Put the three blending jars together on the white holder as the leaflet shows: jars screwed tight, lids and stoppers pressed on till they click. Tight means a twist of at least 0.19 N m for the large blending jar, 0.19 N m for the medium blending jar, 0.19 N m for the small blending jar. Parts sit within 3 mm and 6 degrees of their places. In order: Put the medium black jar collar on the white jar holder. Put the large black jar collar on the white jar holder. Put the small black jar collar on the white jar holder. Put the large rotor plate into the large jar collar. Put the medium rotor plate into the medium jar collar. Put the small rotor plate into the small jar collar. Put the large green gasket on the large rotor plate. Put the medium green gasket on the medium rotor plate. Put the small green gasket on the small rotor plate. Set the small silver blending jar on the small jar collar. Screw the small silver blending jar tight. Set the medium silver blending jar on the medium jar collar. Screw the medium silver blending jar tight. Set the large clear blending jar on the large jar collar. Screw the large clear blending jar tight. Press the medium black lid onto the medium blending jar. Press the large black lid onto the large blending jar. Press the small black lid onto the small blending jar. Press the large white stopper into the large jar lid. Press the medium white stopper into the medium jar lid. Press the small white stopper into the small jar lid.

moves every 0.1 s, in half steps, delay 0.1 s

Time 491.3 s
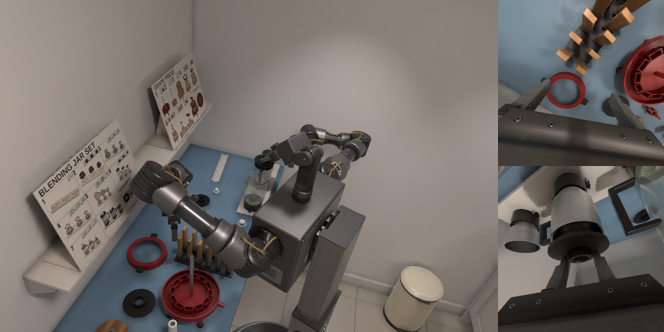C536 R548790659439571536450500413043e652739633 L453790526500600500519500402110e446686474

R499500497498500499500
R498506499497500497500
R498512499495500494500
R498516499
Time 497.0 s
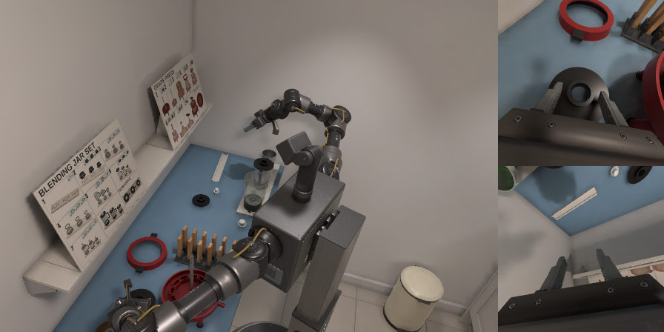C536 R524753671441573534450500414056e624715645 L428831472500571571600500500068e456740383

L501502503500500500460
L500500500500500500460
L501500498500500500460
L500500500500500500490
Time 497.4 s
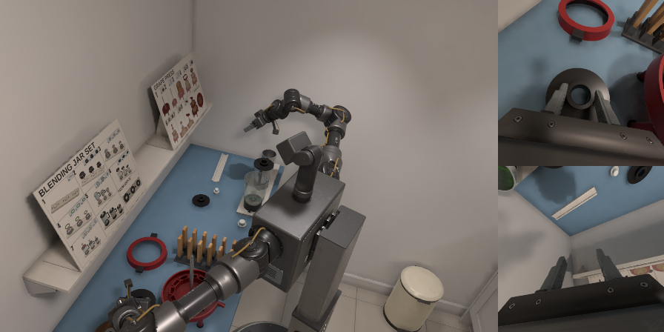C536 R524753671441573534450500414056e624715645 L428832472500571571600500500049e455740383

L500496500500500500490
L500480500500500500490
L500456500
L503422503500502500500
L506398506500504500500
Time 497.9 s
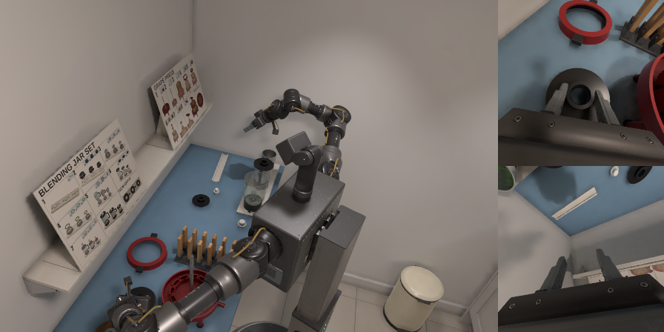C536 R524753671441573534450500414056e624715645 L428825472500571571600500500049e458738380

L514378515500508500500
L522370524500512500500
L533368535500518500500
L543374545500524500500
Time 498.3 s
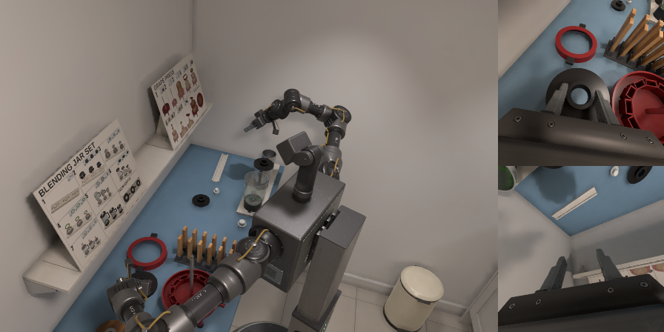C536 R524753671441573535450500414056e624715645 L432801476504571571600501493049e462734376

L554382555501530498500
L561388561501532498500
L565392566500534500500e455464549
L567398567500534500500e453454557
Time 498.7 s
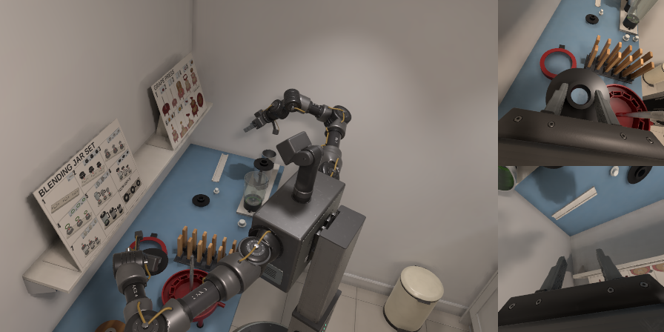C536 R524753671441573535450500414056e624715645 L442779487518571568596501474049e456729382

L569402568500534500500
L566408564501532498500
L558416556501526498500
L545428545501518498500
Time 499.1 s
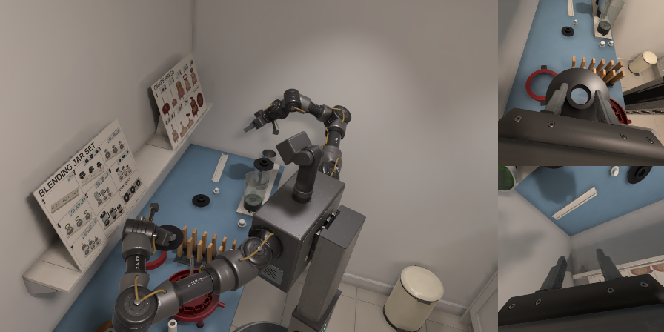C536 R524753671441573535450500414056e624715645 L454762500532571563589500455049e448720394

L532442531500512500500
L521458521
L512476510
hold
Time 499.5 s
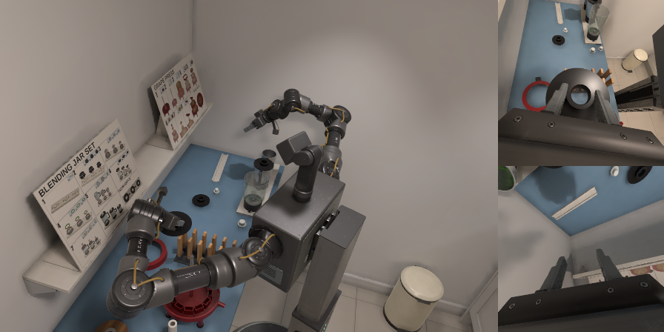C536 R524753671441573534450500414056e624715645 L459753504535571561587500450049e445715399

hold
hold
B500500499
B500500490
B500500473
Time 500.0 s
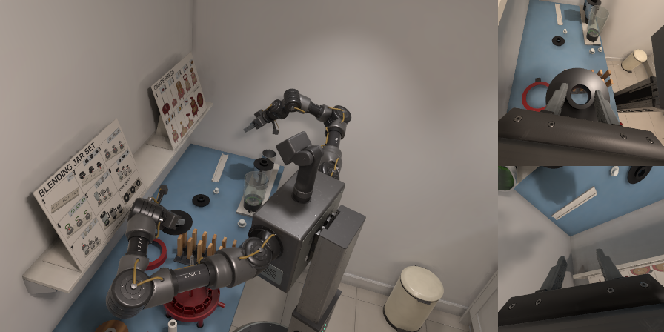C536 R525753671441573535449500414056e625715645 L459753505535571561586500450049e444715400

R504500501 L501498503 B499500453
L505498506500502500500 B499500441
R508500502 L505498506 B499500436
R506500502 B500500440
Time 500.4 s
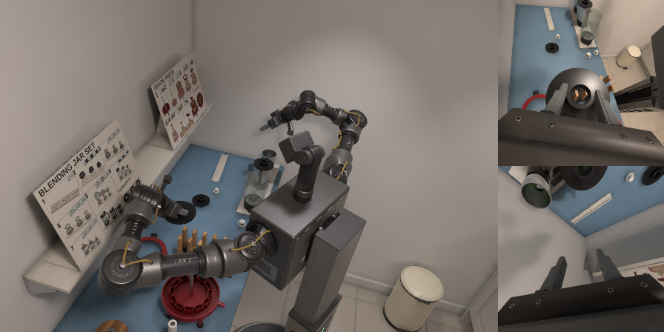C536 R553753677447573543437500423056e648715636 L463753523545571555577500436049e432715421

B500500449
R497498497 B500500465
R494498498
R492498498 L497500495
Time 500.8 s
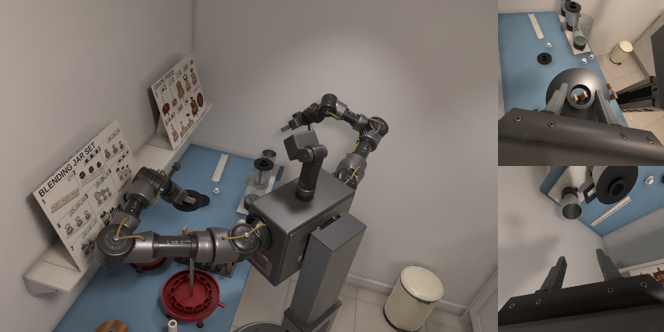C536 R574753678452573549429500430056e663715627 L467753535550571549570500428049e425715437

hold
hold
hold
hold
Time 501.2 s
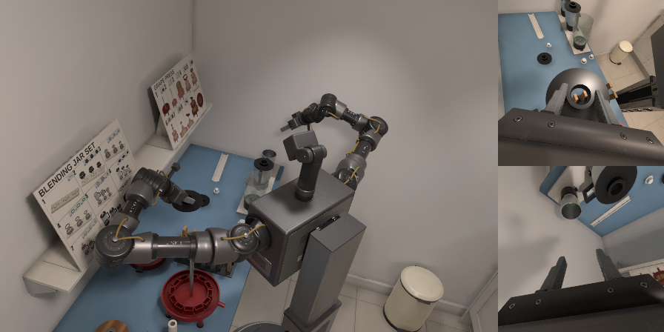C536 R572753678452573549429500430056e662715627 L466753534550571550570500429049e425715436

L519486506
L535468509
L560436508500502500500
L579412503
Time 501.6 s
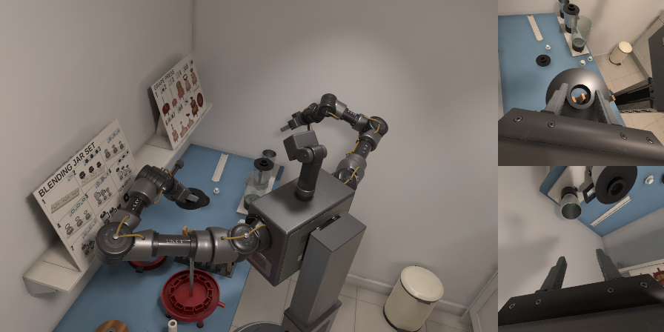C536 R572753678452573549429500430056e662715627 L472747535550571550570500429049e425712439

L597394505500504500500
L606388510e514422548
L612396524501506498500e520412569
L613408539501506498500
